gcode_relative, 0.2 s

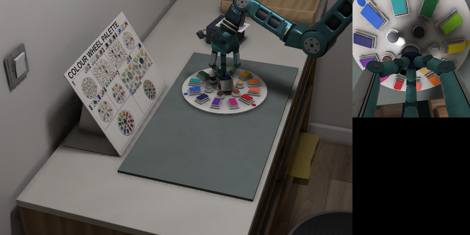R 536 -66 83, 1 -1 -100, -64 -77 0, 10, tips 0 -12 151, 12 7 152, -11 7 152. Base. Camera 106 1583 1121, 28 -76 -58, -94 -33 -3

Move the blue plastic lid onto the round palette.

G91 G1 X0.0 Y0.0 Z0.0 A0.0 B0.0 C0.0 S0.0
